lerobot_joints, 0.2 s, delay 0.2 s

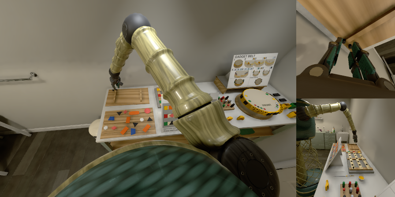R joints 110 0 12 74 -25 -18 12, 954 -101 89, 33 9 -94, -21 98 1, 28. Torso joints 823. Base. Head -27 50. Camera 120 -36 818, 58 -29 -76, -45 -89 0
{"j1.pos": 110.1, "j2.pos": 0.1, "j3.pos": 12.1, "j4.pos": 74.5, "j5.pos": -24.6, "j6.pos": -17.5, "j7.pos": 12.3, "grip.pos": 25, "t1.pos": 823.4, "forward.pos": 0.0, "left.pos": 0.0, "turn_left.pos": 0.0, "pan.pos": -26.9, "tilt.pos": 49.8}

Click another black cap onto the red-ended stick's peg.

{"j1.pos": 107.7, "j2.pos": -4.4, "j3.pos": 11.1, "j4.pos": 68.1, "j5.pos": -24.3, "j6.pos": -19.2, "j7.pos": 18.6, "grip.pos": 25, "t1.pos": 823.7, "forward.pos": 0.0, "left.pos": 0.0, "turn_left.pos": 0.0, "pan.pos": -26.9, "tilt.pos": 49.8}
